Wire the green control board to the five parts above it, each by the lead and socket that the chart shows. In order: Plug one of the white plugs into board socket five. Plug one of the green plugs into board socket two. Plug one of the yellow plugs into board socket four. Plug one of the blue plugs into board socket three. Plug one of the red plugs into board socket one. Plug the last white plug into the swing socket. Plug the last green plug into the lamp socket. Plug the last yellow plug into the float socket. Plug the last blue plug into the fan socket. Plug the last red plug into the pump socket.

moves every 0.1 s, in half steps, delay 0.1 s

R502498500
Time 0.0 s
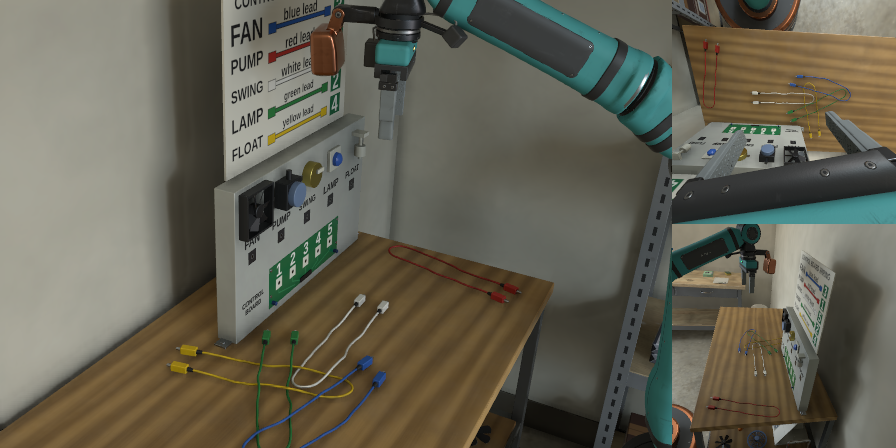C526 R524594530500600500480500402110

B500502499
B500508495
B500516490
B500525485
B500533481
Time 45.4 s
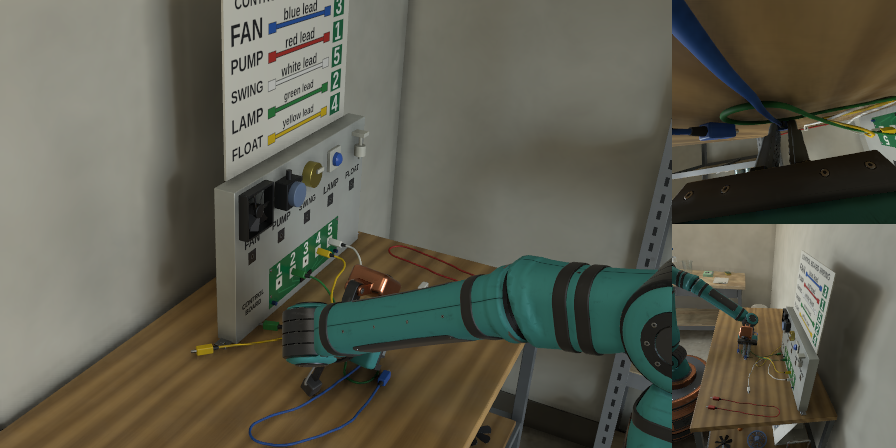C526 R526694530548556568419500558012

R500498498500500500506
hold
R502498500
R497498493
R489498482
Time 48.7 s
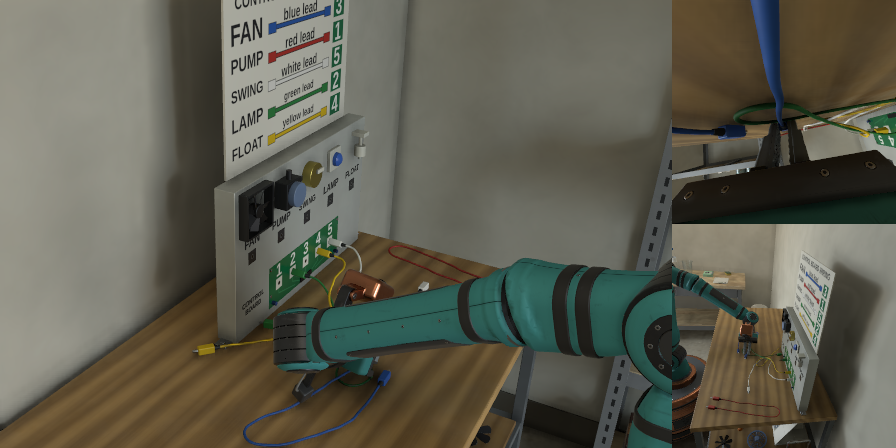C526 R523694526548556568419499558012

hold
hold
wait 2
R500488498498500502500
R500476498495500503500
R498460498488498510500
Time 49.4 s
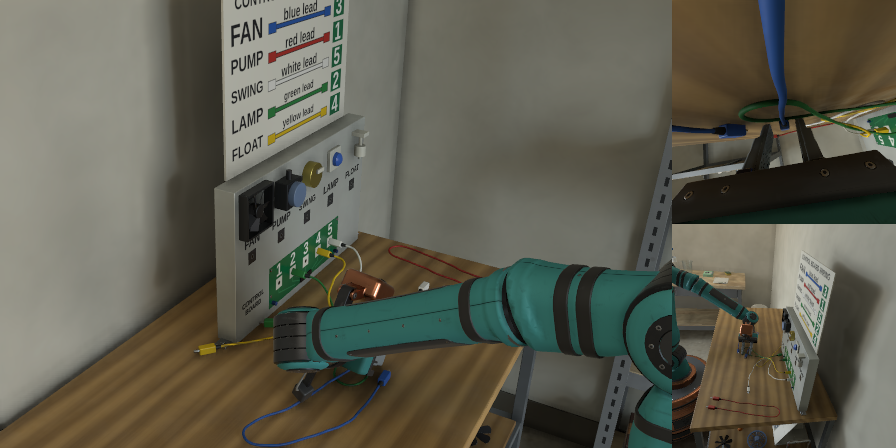C526 R523693526548557567419500558032

R500450500481496517500
R501436504473494524500
R506430509468496529500
R510448512467498526500
R512476514467500525500
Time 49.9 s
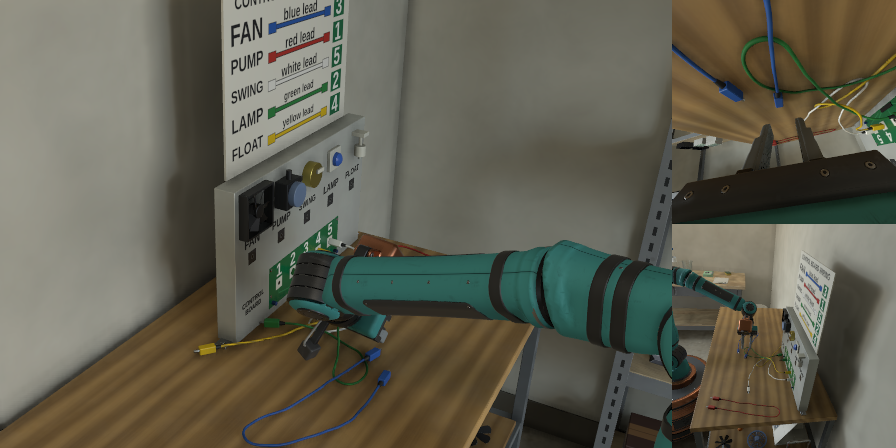C526 R523681527536574557417497556032

R510506510470502517500
R507520505474504509500
R504518501
R502508498492502501500
hold
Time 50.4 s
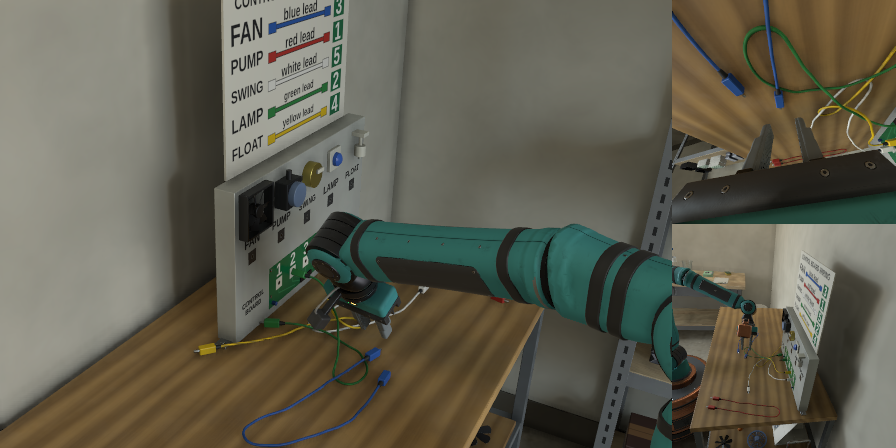C526 R524683529529586541418500558032

hold
hold
R500506498511506494490
R501514496521512486500
R499528494528516479500
R499536494531516477500
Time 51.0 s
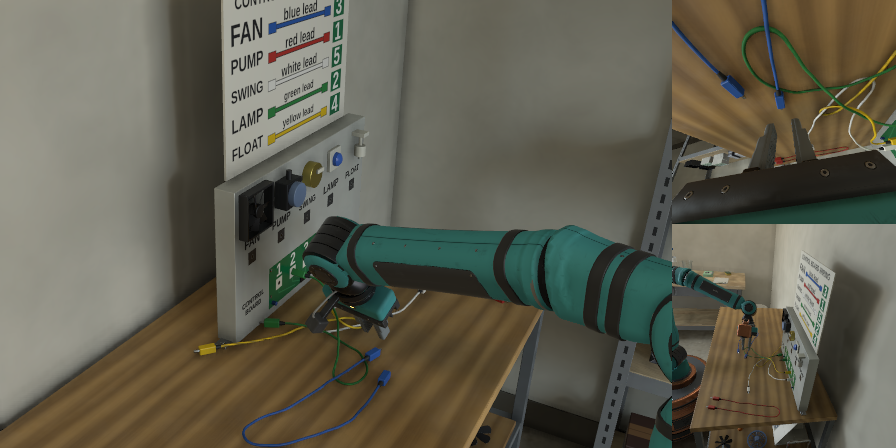C526 R525684528533583544420500561022

R499540496529516477500
R501540496529516477500
R500530498527518474500
R500520498527516474500
hold
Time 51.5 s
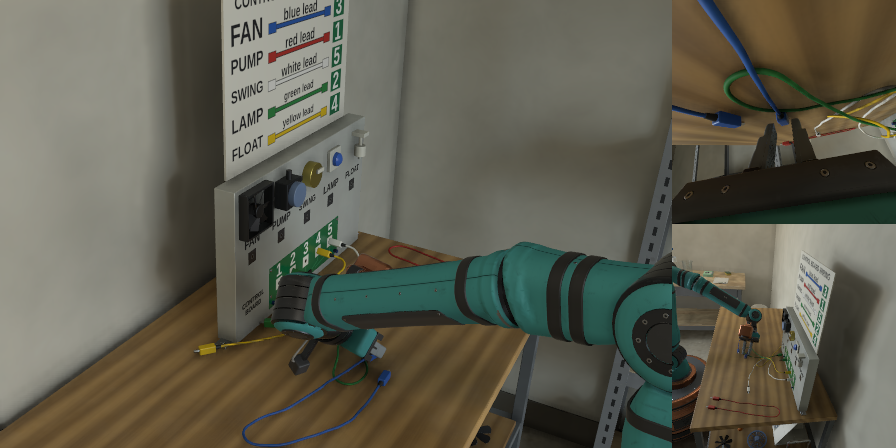C526 R524692527553565555429499570022

R500502498510504492500
hold
R502498498500502498478
hold
R500498498500500500500
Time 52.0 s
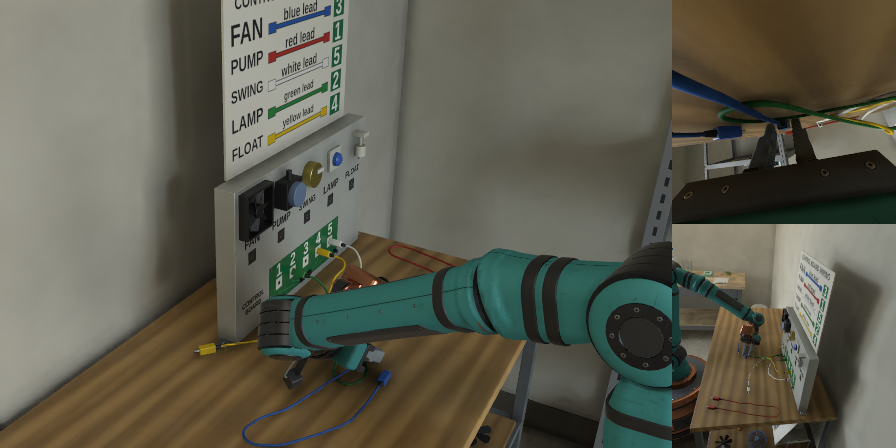C526 R524694527561556557432499573017

hold
hold
R502498500
hold
hold
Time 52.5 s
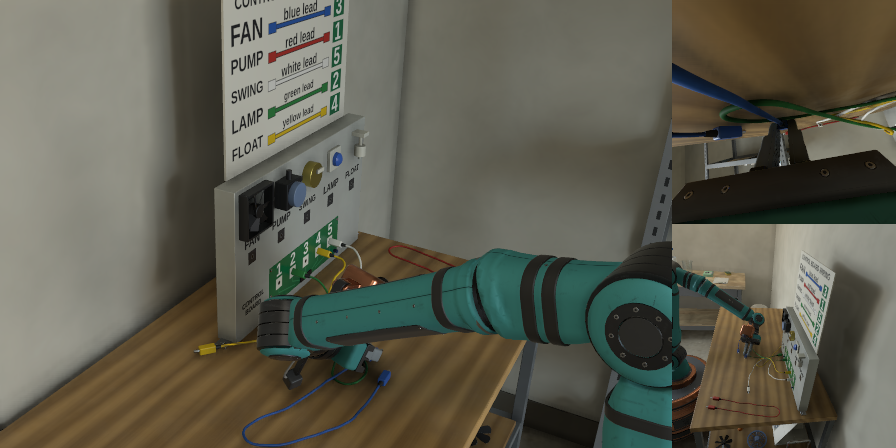C526 R524694527561555557432499573012

hold
R502484498498498502500
R500468500495496503500
R499444506492488509500
R495432515487482514500
R492434523482474519500
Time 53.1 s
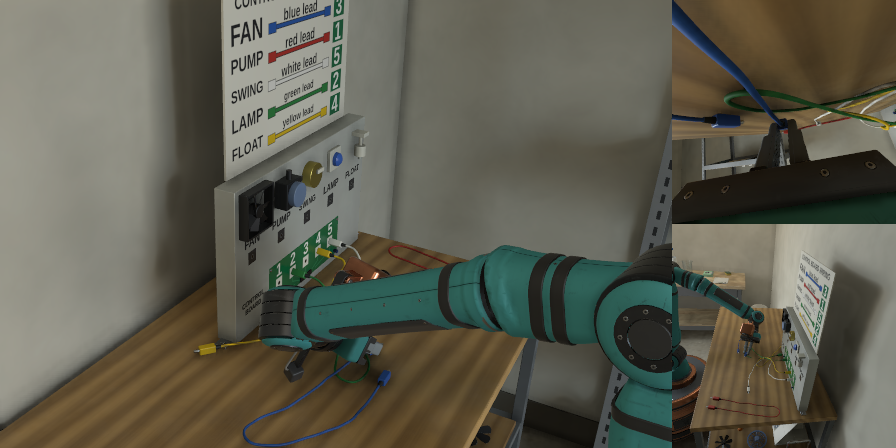C526 R524689528558558557430500571012

R489446528480468521500
R486456532480464523500
R485462536482464523500
R485466540482464523500
R484470542482462521500
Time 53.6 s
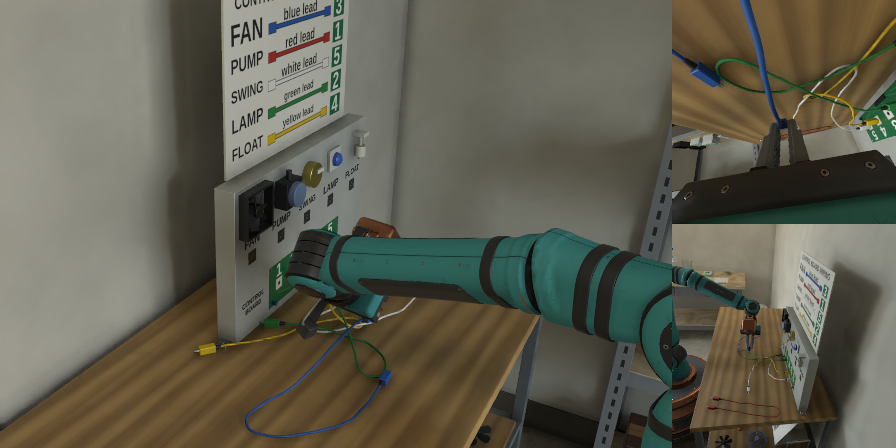C526 R521678534535574558416497554012

R484472544482460521500
R484474544484460519500
R484474546486460520500
R486478546489458518500
R487480548489456516500
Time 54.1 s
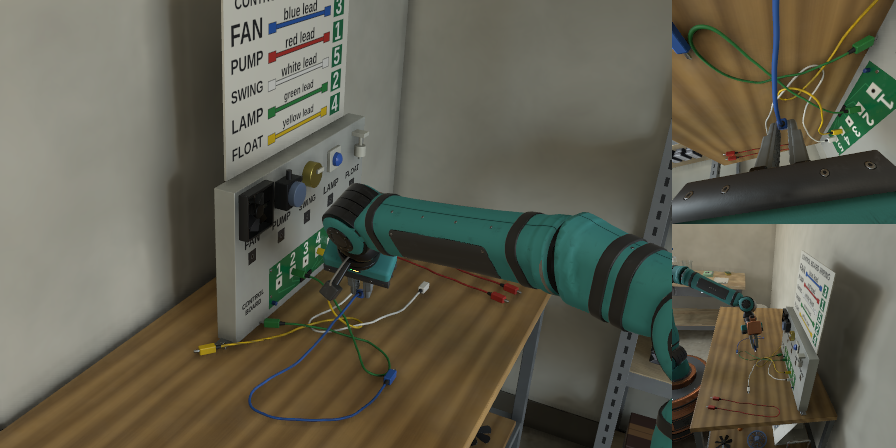C526 R518673544506584553405489528012

R489484549491456517500
R491486551495456515500
R493490550497456518500
R495494550501456518500
R497500548503456519500
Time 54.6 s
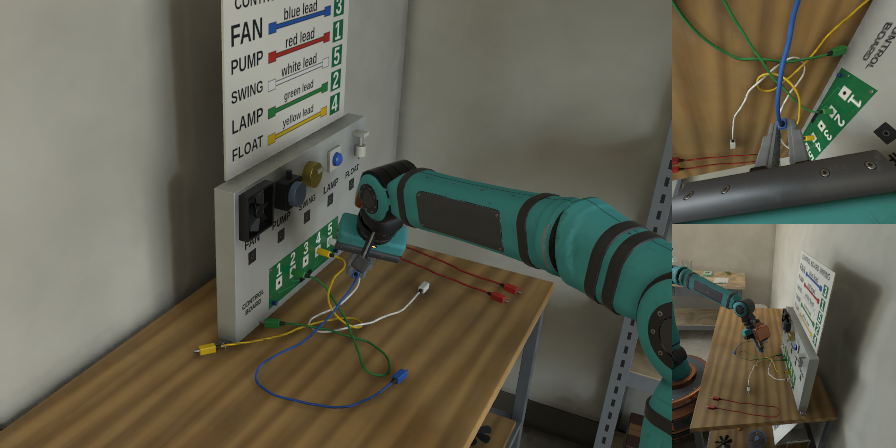C526 R515670555479587545403478497012

R502508547504458521500
R504514545506460523500
R507520542508460526500
R505524540507462528500
R501524537507462530500
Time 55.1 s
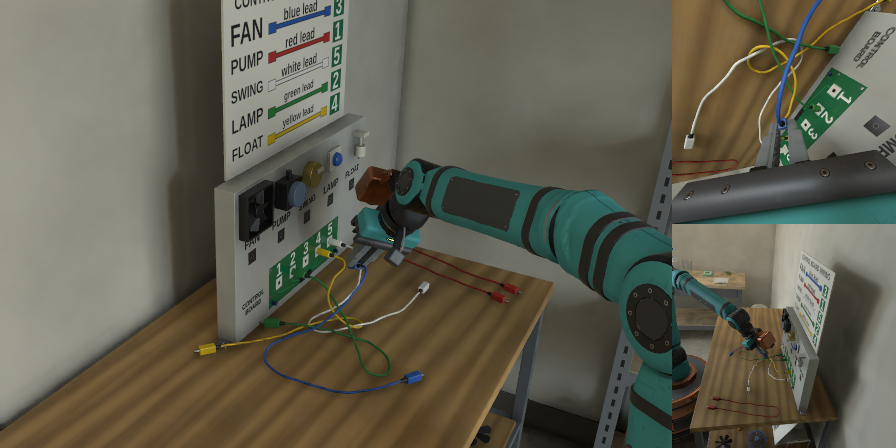C526 R516672566452580537413464466012

R495522538506464532500
R485522536506466534500
R477518536506466534500
R468516533506468534500
R460514529506468534500
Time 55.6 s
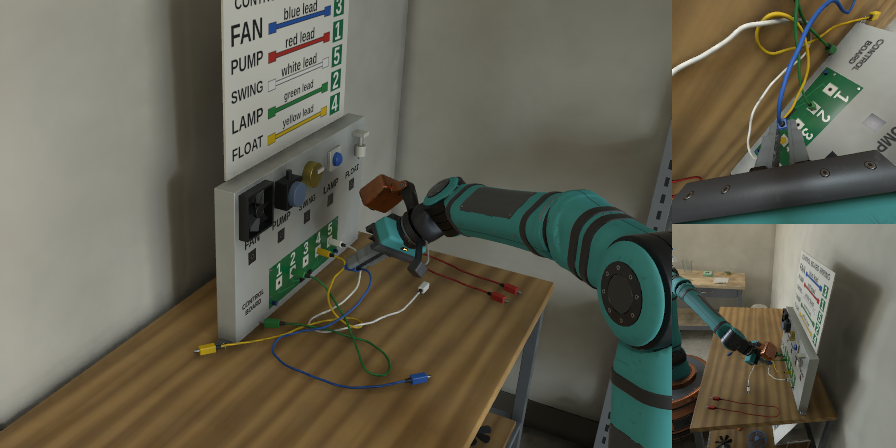C526 R514678575427564524436448443012

R448512529504472531500
R440510530503476529500
R445508525502484521500
R458504517501490514500
R479500506
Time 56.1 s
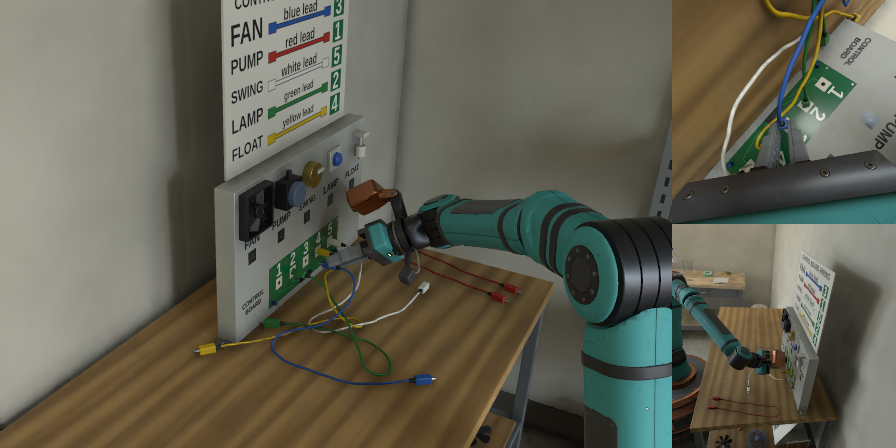C526 R503681582412546510461439431012

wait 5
R498496498
hold
hold
R499496496
hold
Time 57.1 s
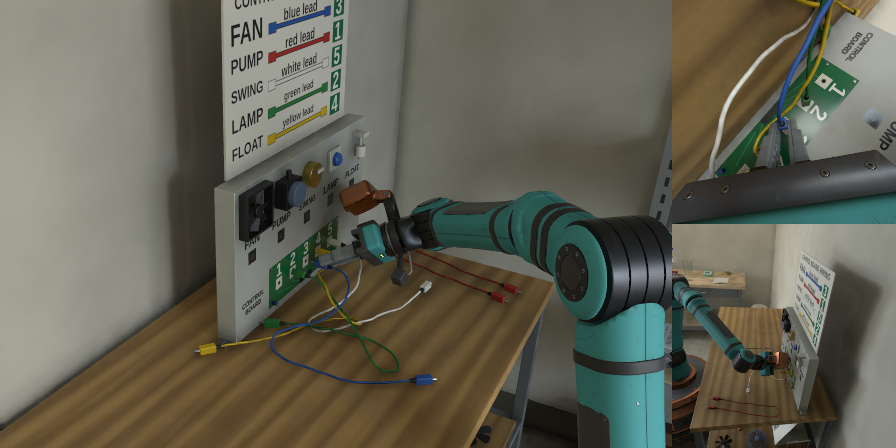C526 R500681583410543508464438430012

hold
hold
R494498501
R487500504500498498500
R483500505
R483498505
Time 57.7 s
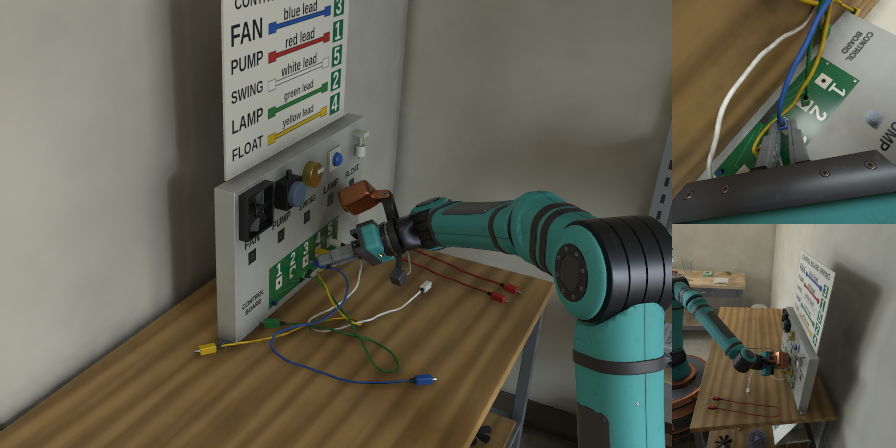C526 R500682583410544508464438430012

R483496505502500502500
R479498504
R477500506502502502500
R475500506
R477500506
